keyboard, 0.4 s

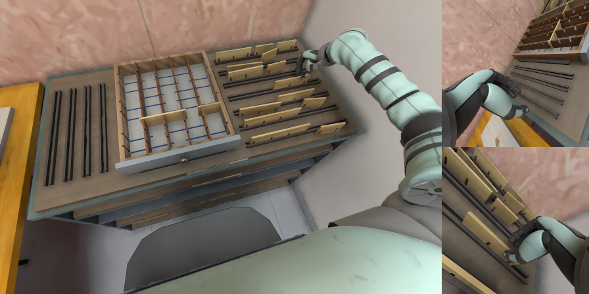R 309 504 557, 0 100 0, -28 0 96, 16, tips 12 25 104, 18 53 106, 3 53 106. L -470 360 159, 0 100 0, -16 0 -99, 25, tips 13 -20 104, 18 -58 105, 3 -58 105. Base. Camera 588, 3 89 45, 100 -3 0

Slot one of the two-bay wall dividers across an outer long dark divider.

R> f16 x12 thumb 0 5 0 index 0 -6 0 middle 0 -7 0
